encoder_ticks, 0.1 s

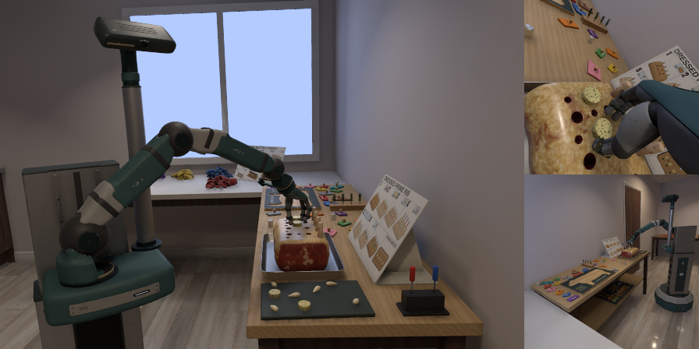R joints -94 43 73 26 0, -10 704 138, 0 0 -100, -8 100 0, 43, tips 15 18 124, 24 76 126, 6 76 126. Torso joints 605. Base. Camera 1061 -60 559, -85 49 -19, 51 86 -3
973,2539,2883,2349,2048,43,15,18,124,24,76,126,6,76,126,605,0,0,2048

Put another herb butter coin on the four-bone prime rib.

975,2517,2870,2383,2047,45,15,17,124,24,77,125,6,77,126,605,0,0,2048
